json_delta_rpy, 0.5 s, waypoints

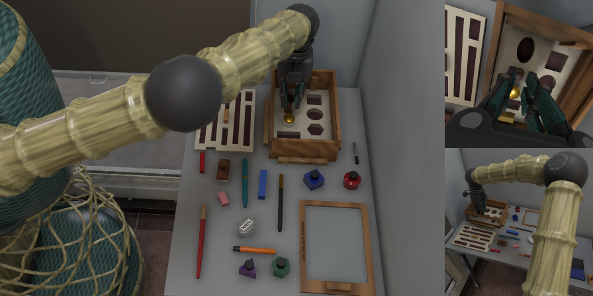R 740 133 77, 0 0 -100, 100 -6 0, 19. Camera 592 -820 1074, -2 62 -78, 100 1 -1

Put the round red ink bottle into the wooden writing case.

{"arm": {"position": {"x": 42.5, "y": -76.4, "z": 45.0}, "rotation": {"roll": 0.1, "pitch": 0.1, "yaw": -13.5}, "grip": 0.29}}
